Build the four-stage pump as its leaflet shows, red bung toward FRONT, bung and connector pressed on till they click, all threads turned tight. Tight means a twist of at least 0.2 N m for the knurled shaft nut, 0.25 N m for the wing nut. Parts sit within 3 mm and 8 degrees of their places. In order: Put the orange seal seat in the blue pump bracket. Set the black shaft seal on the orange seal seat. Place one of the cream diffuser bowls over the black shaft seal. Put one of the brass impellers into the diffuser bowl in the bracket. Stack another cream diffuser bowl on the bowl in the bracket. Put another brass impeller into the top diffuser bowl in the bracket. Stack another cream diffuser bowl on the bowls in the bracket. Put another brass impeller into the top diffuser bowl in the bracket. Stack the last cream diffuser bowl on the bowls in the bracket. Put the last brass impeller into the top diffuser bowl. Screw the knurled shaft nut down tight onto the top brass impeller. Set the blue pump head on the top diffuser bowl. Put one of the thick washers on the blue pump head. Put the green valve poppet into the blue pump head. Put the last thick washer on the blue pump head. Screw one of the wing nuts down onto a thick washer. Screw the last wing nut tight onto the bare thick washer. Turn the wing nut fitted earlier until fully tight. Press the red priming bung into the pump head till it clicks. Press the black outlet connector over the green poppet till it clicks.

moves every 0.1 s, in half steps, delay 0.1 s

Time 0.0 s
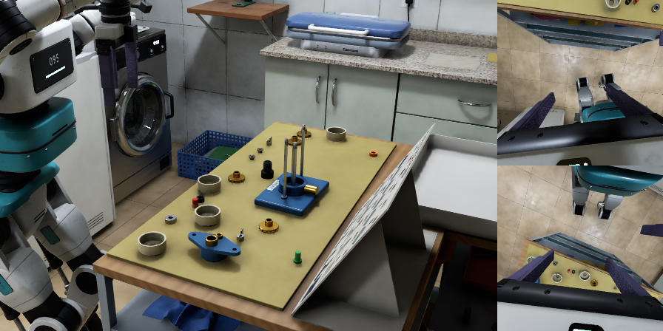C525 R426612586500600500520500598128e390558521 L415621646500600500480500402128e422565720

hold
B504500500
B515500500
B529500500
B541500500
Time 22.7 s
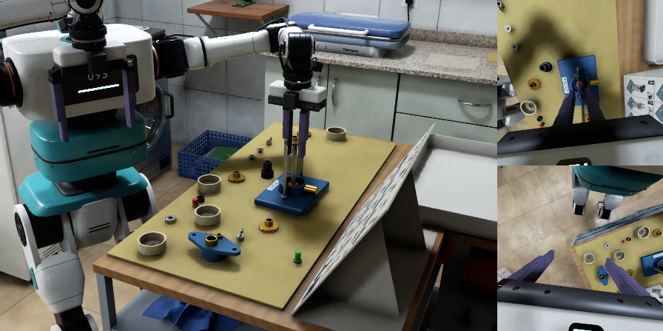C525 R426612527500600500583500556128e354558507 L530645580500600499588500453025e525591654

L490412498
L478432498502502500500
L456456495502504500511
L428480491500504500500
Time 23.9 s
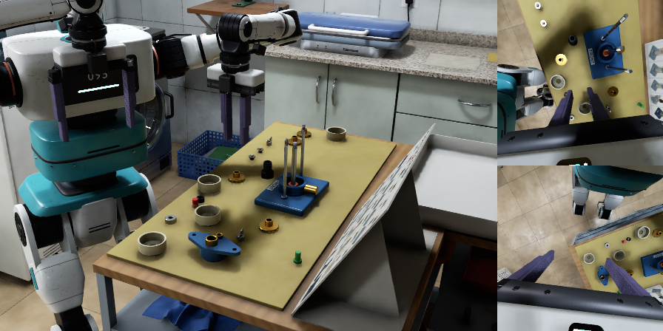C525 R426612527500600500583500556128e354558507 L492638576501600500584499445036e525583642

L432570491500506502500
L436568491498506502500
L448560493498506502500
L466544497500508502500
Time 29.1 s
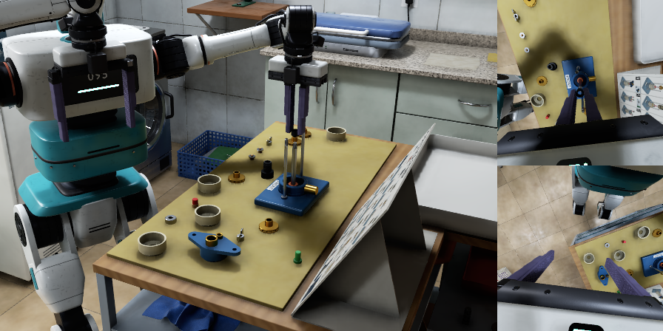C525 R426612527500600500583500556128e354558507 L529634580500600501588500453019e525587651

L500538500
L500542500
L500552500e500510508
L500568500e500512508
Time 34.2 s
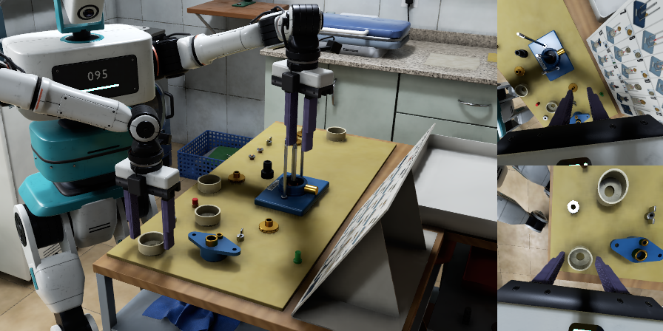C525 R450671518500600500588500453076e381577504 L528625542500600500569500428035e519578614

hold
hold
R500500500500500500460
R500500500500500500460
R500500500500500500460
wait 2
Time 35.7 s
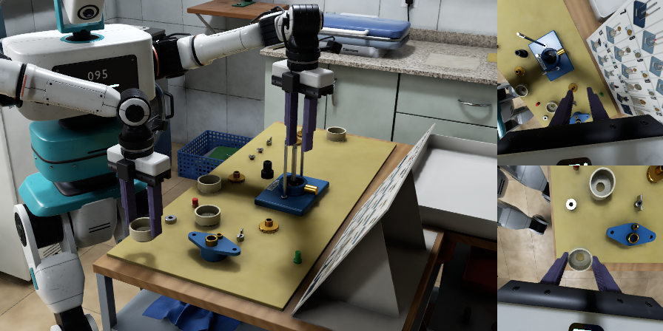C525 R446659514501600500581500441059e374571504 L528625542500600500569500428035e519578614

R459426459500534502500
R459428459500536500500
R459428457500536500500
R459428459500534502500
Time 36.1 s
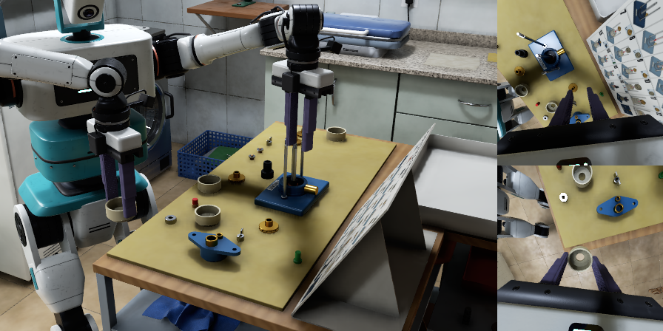C525 R438644507501600500564500423059e362563504 L528625542500600500569500428035e519578614

R461432459500534502500e464474513
R463442463500534502500e468476513
R469458471500534502500
R478474478500532500500
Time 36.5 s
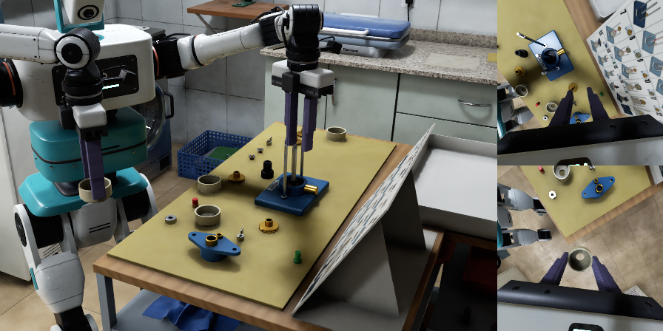C525 R428627497500600500538500408059e353558507 L528625542500600500569500428035e519578614

R490488488500518500500
hold
hold
R500500500498500500500
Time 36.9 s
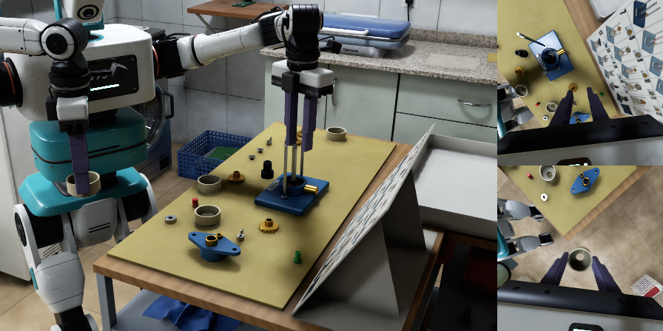C525 R425624494500600501524500403059e351557507 L528625542500600500569500428035e519578614

hold
B500500503
B500500510
B500500520
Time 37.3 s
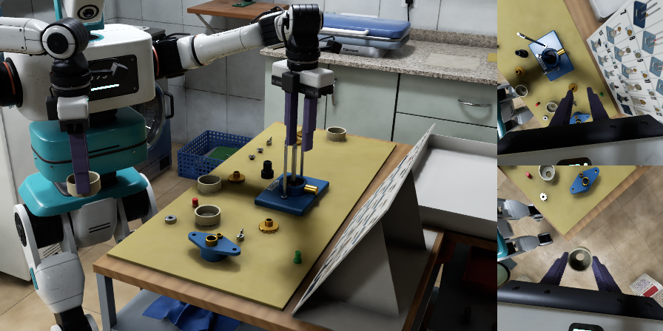C525 R425624494500600500524500403059e351556507 L528625542500600500569500428035e519578614

R502500502 L502500502 B500500531
B500500541
L502500502 B500500550
R502500500 B500500558
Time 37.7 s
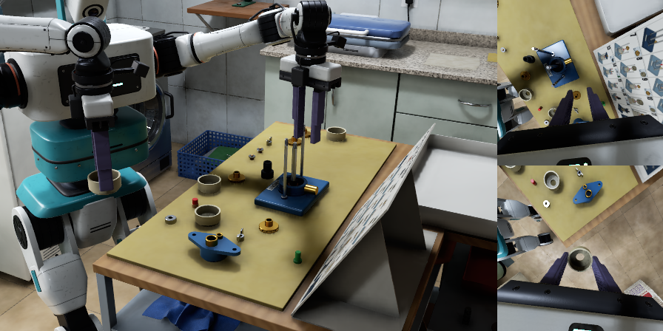C525 R436624497500600500533500406059e361556504 L535625555500600500576500435035e519578626

L500500502 B500500564
B500500569
B500500574
R500498502 B500500576
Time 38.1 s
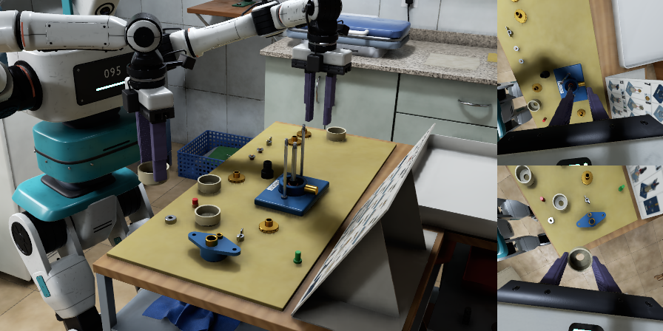C525 R459624508500600500551500414059e384557500 L544625584500600500587500451035e514578651

L500500502 B500500576
B500500576
R500500500 L500500500 B500500574
B500500569
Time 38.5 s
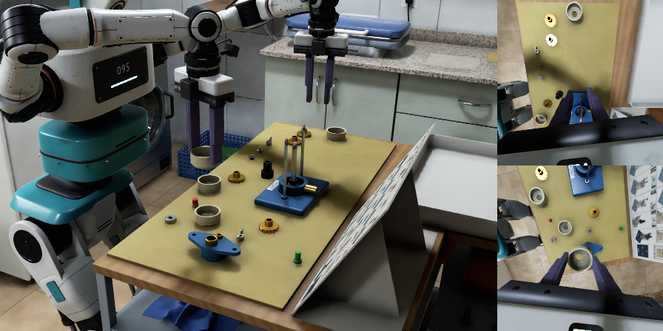C525 R482624527500600500570500428059e411556501 L546625621500600500596500473035e502578679

B500500564
B500500558
B500500550
R500500498 L500500498 B500500541
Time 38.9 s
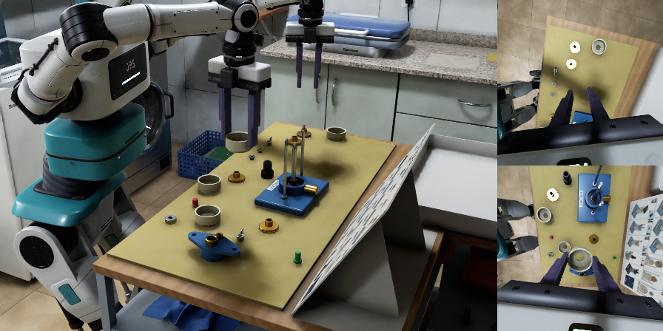C525 R498624547500600500583500444059e434556508 L542625652500600500600500493035e487578699

B500500531
B500500521
R498500498 L500500498 B500500511
L500500496
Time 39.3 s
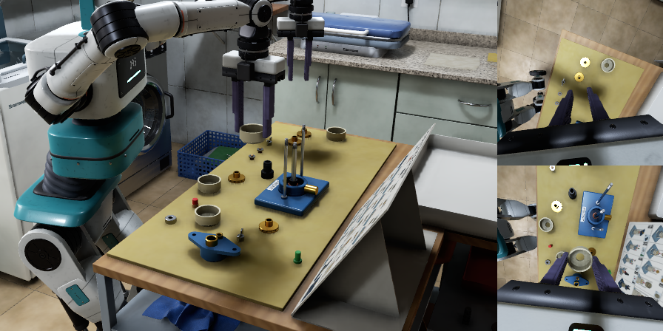C525 R504624558500600500588500453059e444556512 L537625667500600500600500503035e478578708

hold
hold
R500500500
hold
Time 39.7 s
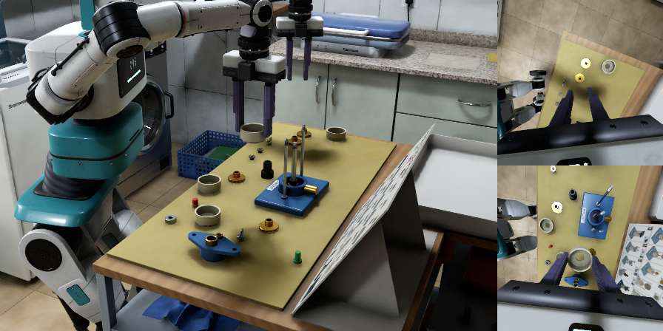C525 R504624558500600500588500453059e445556512 L537625667500600500600500503035e477578708

hold
R518498514 L500518500
R539496533 L500540500
R559494549 L502562502
R571494559500502500500 L500576502
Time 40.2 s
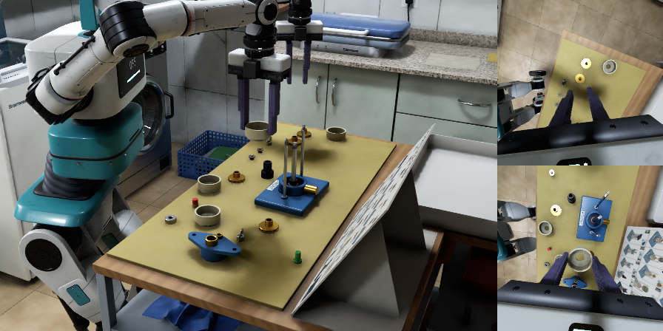C525 R508623562500600500588500453059e448557516 L537630667500600500600500504035e477580710

R575498561 L500584500
R571502559 L502586500
R555506545 L500582500
R537508529 L500572500
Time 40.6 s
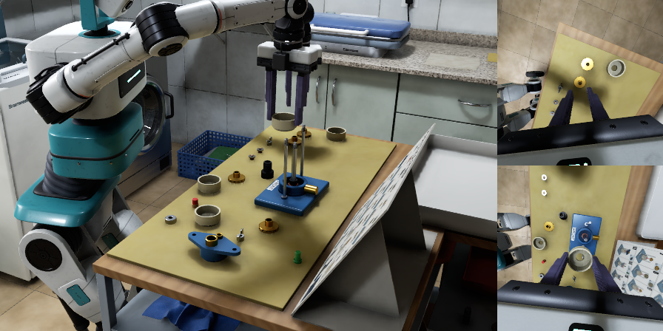C525 R522623573499600500588501453059e461562536 L537645667500600500600500503035e478588713

R520504514 L500554500
R506502504500502498500 L500536500
L500516500
L498504500
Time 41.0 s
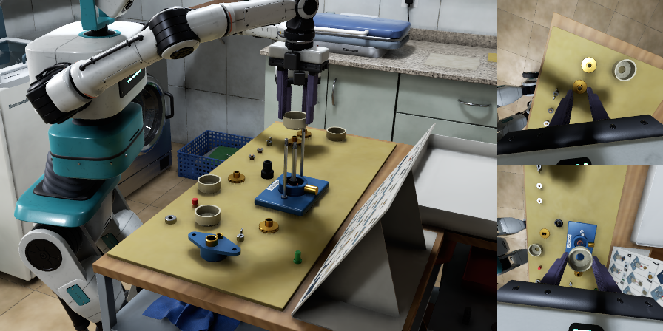C525 R529624579500600500588500452059e464565542 L537661667500600500600500503035e478593714

hold
hold
R502520504 L500514498
R504540508 L500528498500502500500
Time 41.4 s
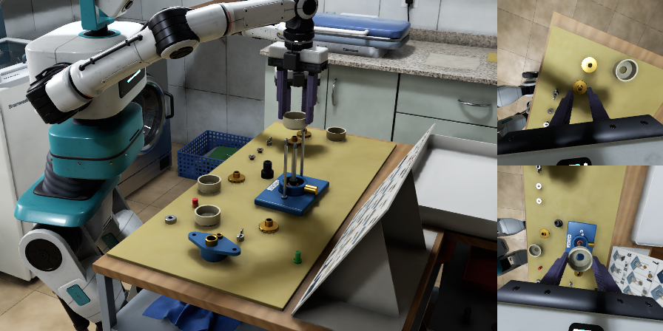C525 R529624579500600500588500452059e464565542 L537661667500600500600500503035e478593714

R502550506 L500538498
R500548502 L498540498e502508498
R500540500e502508494 L498534498
R500536500 L500524500
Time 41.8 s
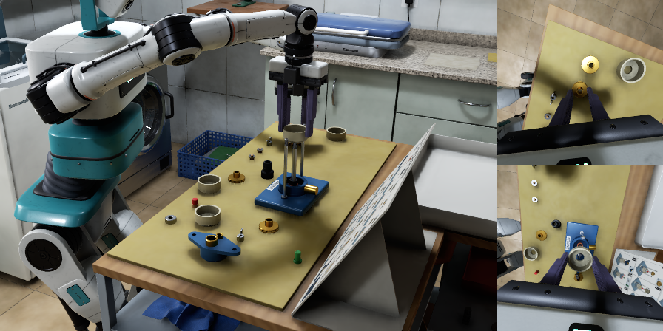C525 R530634580500600500588500452059e465568541 L537669667500600500600500503035e478596714

R500540500 L500516500
R500552500 L500510500500500500465
R500568500
R500578500
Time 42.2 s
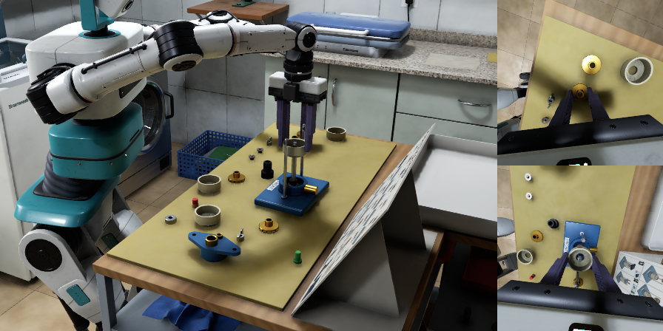C525 R530644580500600500588500452059e466571539 L537673667500600500600500503035e479597714

R500570500
R500554500
R500538500
R500526500
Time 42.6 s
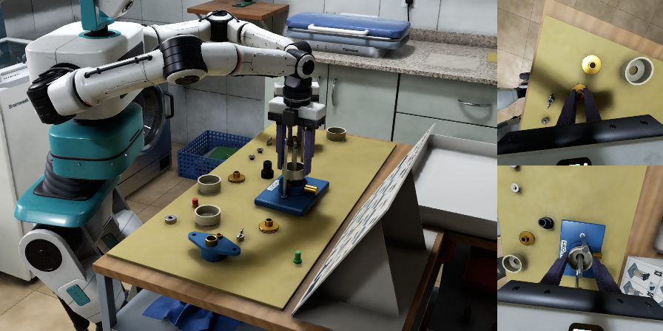C525 R530659580500600500588500452059e469577538 L537673667500600500600500503017e479597714

hold
R500502500
hold
R500500500
R500500500500500500510
R500500500500500500508
hold
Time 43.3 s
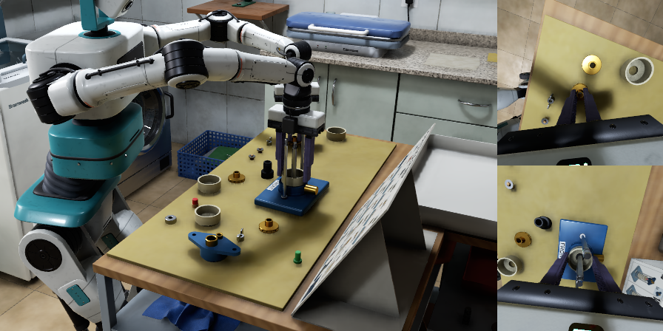C525 R530663580500600500588500452059e469579538 L537673667500600500600500503017e479597714

hold
hold
hold
R500496500
R500478500
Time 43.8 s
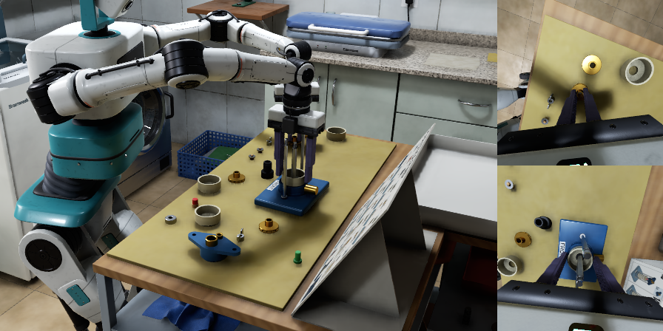C525 R530663580500600500588500452067e469579538 L537673667500600500600500503017e479597714

R500454500
R500430500e488464506
R500412500 L500496498
R498402500 L500480492500502500500
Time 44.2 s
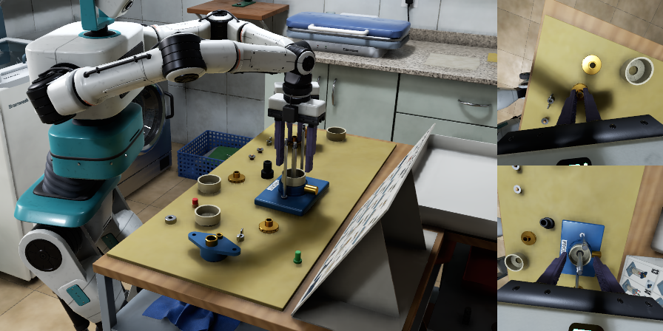C525 R530653580500600500588500452067e468574538 L537673667500600500600500503017e479597714

R498402500 L498460480500504500500
R498408498 L497442462500506500500
R494418498500498500510 L497432446500508500500
R478444490500492500500 L497432434500510500500
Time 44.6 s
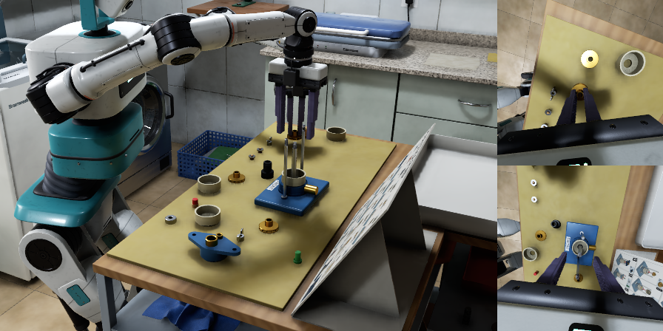C525 R529631580500600500588500452067e465567541 L536665662500600500600500500017e480594711

R458470481498484502500 L495434426500512500500
R437486469500480502500 L496436422500512500500
R421496462500478500500e450466417 L496438422500510500500
R413500460500478500500e444472419 L496440422500510500500
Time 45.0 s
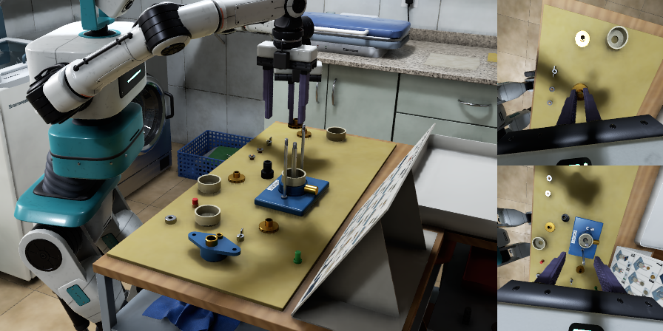C525 R520623576500600500592500461077e459560533 L536650646500600500600500491017e484587701

R413504462500480502500e447486423 L496438422500510500500
R427522467500480502500e459500435 L496440422500510500500
R443542473500478502500e471510447 L498440422498510500500
R452564479500478502500e483522454 L497444424498512500500
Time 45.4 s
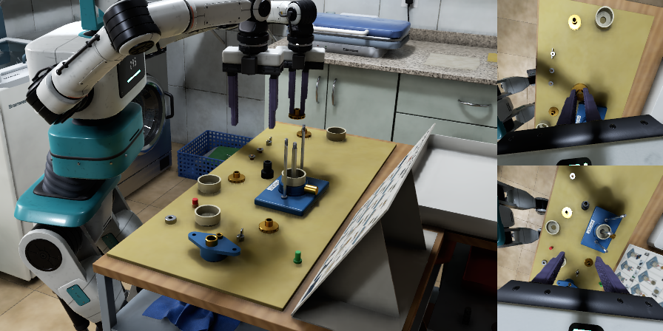C525 R502625568501600500597499477077e447556516 L534636629500600500599500483017e487581685

R456582481500478502500e491530458 L497452430500512498500
R460586481500478502500e495532464 L497468444500510498500
R466578485500480502500e497530470 L499480462500510500500
R476560492500480502500e500524480 L500492482500506500500
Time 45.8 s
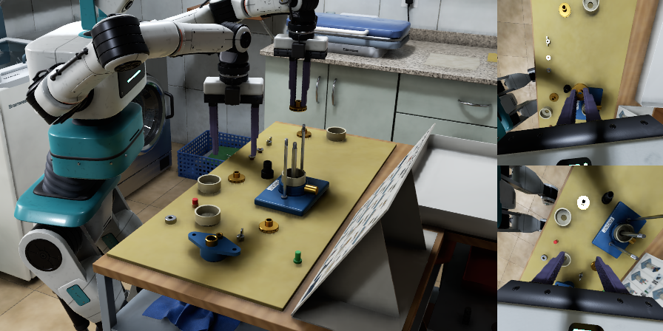C525 R492641563501600500600499495077e444562506 L534626613500600500597500475017e486576669

R486542494500480502500e502518488 L500498494
R494522498500488500500
hold
hold
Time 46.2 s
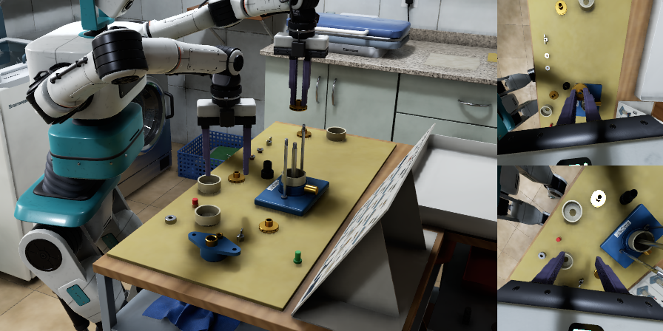C525 R489651562500600500600500508077e445566503 L533625611500600500596500472017e486575666

hold
B500500495
B500500481
R500500498 B500500464
L498500496 B500500450
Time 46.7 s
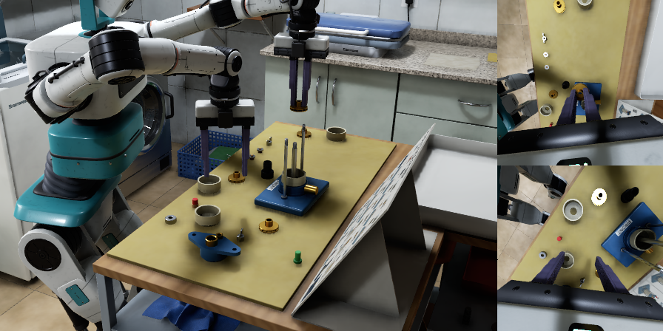C525 R487651560500600499600500505077e442566502 L533625608500600500595500470017e487575664

B500500445
R498500498 B500500448
B500500460
R500500502 B500500478
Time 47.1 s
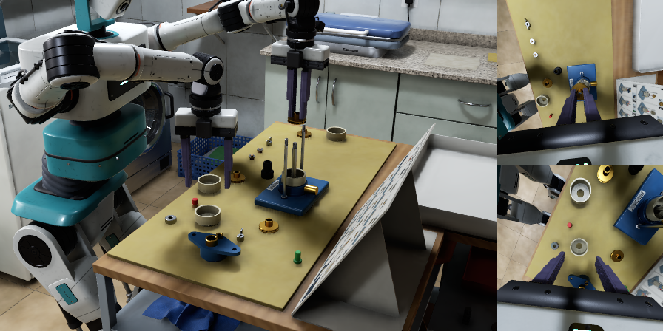C525 R477651545500600500599500489077e423566495 L530625585500600500589500455017e494576648

hold
R502500504 L502500504
hold
hold
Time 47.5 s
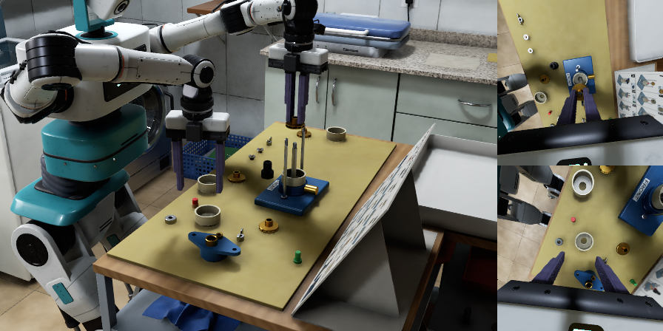C525 R475651542500600500599500485077e419566495 L529625580500600500588500452017e495575644

hold
L500520500
L502540502
L502548502
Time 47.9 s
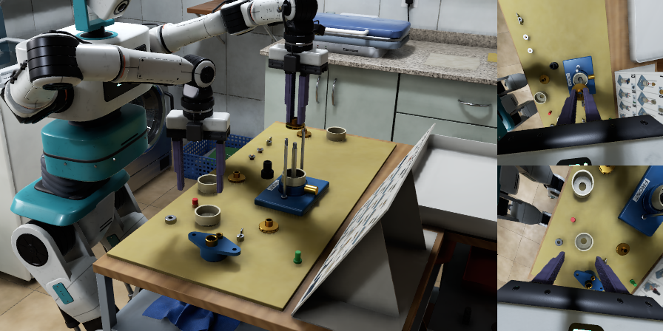C525 R475651542500600500599500486077e419566495 L529627580500600500588500452017e495576645

L500544500
L500540500
L500536500
L500538500
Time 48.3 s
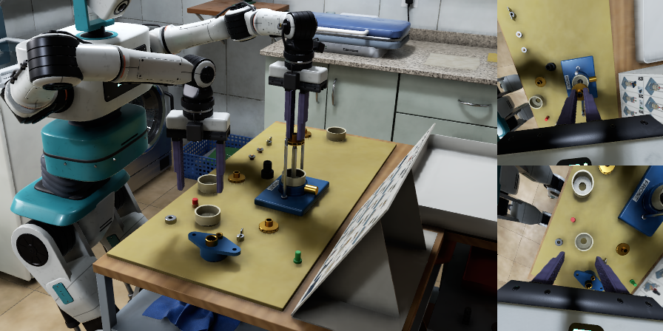C525 R475651542500600500599500486077e419566495 L529637580500600500588500452017e498581647

L500544500
L500560500
L500570500
L500564500
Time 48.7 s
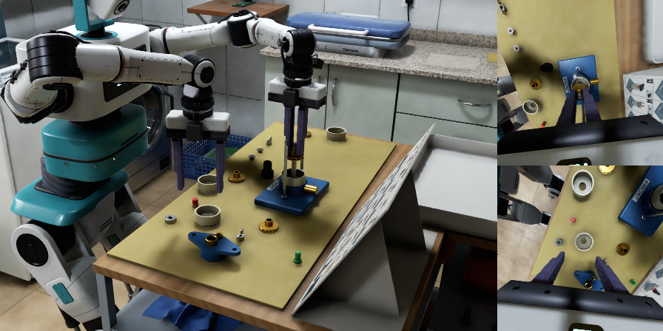C525 R475651542500600500599500486077e419566495 L529648580500600500588500452017e499586649

L500550500
L500534500
L500524500
hold
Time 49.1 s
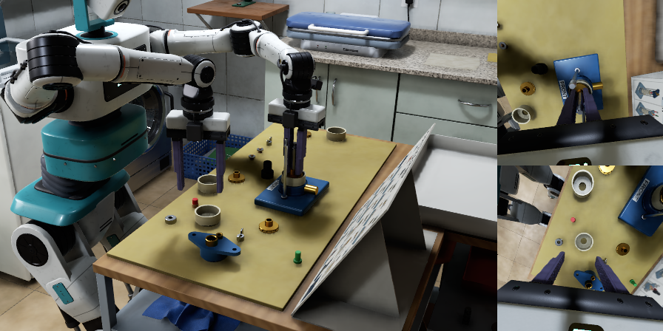C525 R475651542500600500599500486077e419566495 L529660580500600500588500452017e501592649

L500502500
hold
hold
L500500500500500500510
L500500500500500500506
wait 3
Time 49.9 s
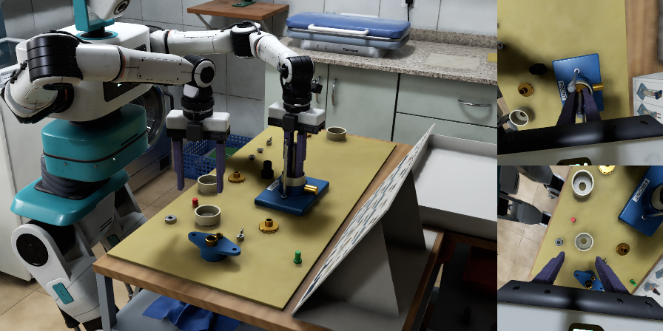C525 R475651542500600500599500486077e419566495 L530661580500600500588500452017e501593649

hold
hold
L500500500500500500496
hold
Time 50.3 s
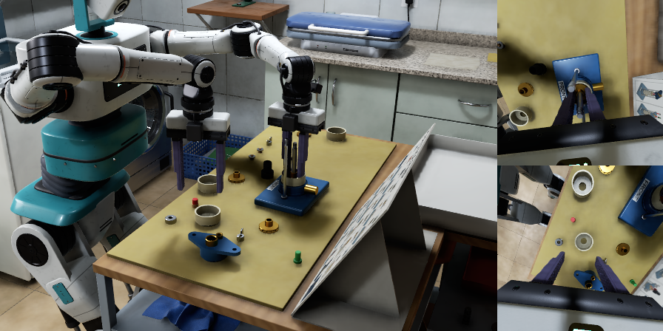C525 R475651542500600500599500486077e419566495 L530661580500600500588500452024e501593649

hold
L500488500
L500466500
L500440498
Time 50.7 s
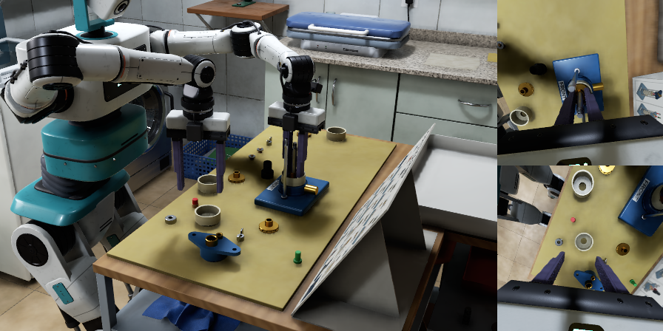C525 R475651542500600500599500486077e419566495 L530660580500600500588500452022e501592649

L500418500
L498404500
L498398500
L500406502
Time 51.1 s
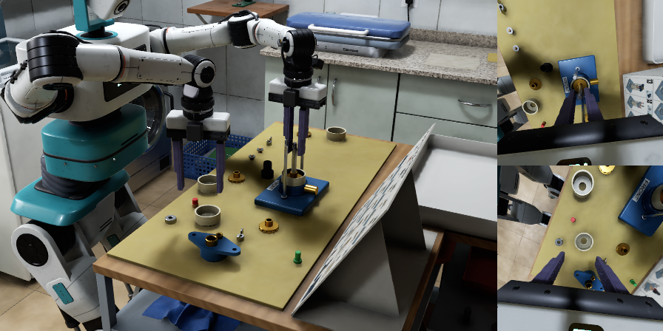C525 R475651542500600500599500486077e419566495 L530646580500600500588500452022e499584648

L502418504
L508438518500494500540
L517464540500486500540
L527484563500482500540
